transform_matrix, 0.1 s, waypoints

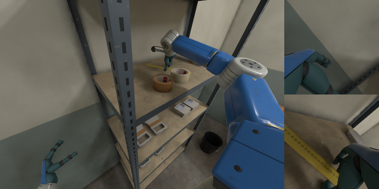R 677 -450 1369, 0 0 -100, 64 -77 0, 29, tips 16 16 107, 16 77 107, 6 44 74. L 497 217 1138, 63 -77 12, -77 -63 -2, 96, tips 15 12 123, 21 -106 124, 4 -106 125. Base. Head -23 37. Camera 133 -35 1656, 73 -31 -61, -39 -92 0
right matrix: 0.772 0.636 0.000 0.677 0.636 -0.772 0.003 -0.450 0.002 -0.002 -1.000 1.369; gripper: 0.029; thumb: 0.016 0.016 0.107; index: 0.016 0.077 0.107; middle: 0.006 0.044 0.074
left matrix: -0.091 -0.774 0.627 0.497 0.086 -0.633 -0.769 0.217 0.992 -0.016 0.124 1.138; gripper: 0.096; thumb: 0.015 0.012 0.123; index: 0.021 -0.106 0.124; middle: 0.004 -0.106 0.125
base: 0.000 0.000 0.000
head: -0.398 0.651

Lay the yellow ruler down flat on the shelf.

right matrix: 0.772 0.635 0.009 0.677 0.635 -0.772 -0.006 -0.450 0.003 0.011 -1.000 1.379; gripper: 0.030; index: 0.016 0.078 0.108
left matrix: -0.092 -0.774 0.627 0.496 0.086 -0.633 -0.769 0.217 0.992 -0.017 0.125 1.139
